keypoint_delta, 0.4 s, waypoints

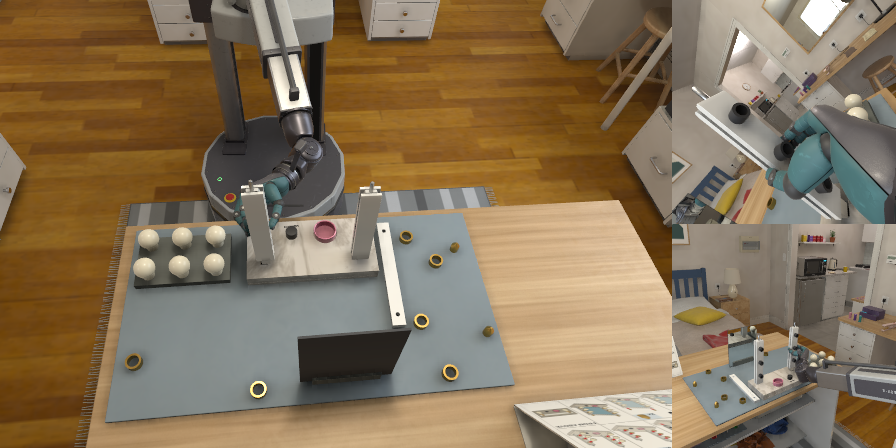R -123 792 530, 10 0 -100, -99 -4 -10, 33, tips 17 20 122, 21 67 123, 4 67 123, -12 67 120, -28 66 108. Base. Camera 973, 4 83 56, 100 -5 0

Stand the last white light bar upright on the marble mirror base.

R501502500484500498514501501t501530490i500484496m500494498r501493498l501499500 B500500500
